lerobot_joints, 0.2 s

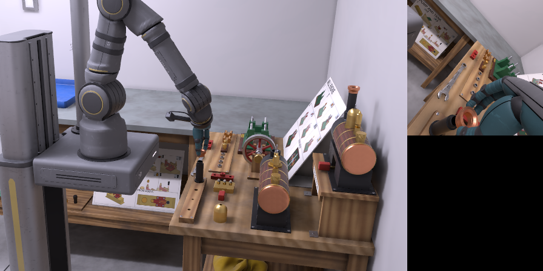R joints 10 4 7 140 54 46 -127, 322 97 121, 0 -1 -100, 13 99 -1, 26, tips 13 19 104, 20 57 105, 6 58 105. Torso joints 583. Base. Camera 505 -1173 636, -13 93 -34, 99 15 4
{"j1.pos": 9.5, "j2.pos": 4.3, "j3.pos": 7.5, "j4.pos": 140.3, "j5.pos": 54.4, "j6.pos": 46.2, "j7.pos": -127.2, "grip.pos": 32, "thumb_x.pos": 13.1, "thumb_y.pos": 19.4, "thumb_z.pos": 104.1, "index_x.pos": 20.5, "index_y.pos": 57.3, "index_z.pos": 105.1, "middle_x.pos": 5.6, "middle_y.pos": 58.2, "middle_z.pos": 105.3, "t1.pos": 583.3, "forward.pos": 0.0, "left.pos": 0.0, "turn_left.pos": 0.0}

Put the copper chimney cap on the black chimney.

{"j1.pos": 9.1, "j2.pos": 5.2, "j3.pos": 8.1, "j4.pos": 141.8, "j5.pos": 57.8, "j6.pos": 43.8, "j7.pos": -128.7, "grip.pos": 13, "thumb_x.pos": 13.9, "thumb_y.pos": 28.1, "thumb_z.pos": 102.3, "index_x.pos": 19.5, "index_y.pos": 53.3, "index_z.pos": 104.2, "middle_x.pos": 5.5, "middle_y.pos": 54.6, "middle_z.pos": 103.8, "t1.pos": 583.3, "forward.pos": 0.0, "left.pos": 0.0, "turn_left.pos": 0.0}
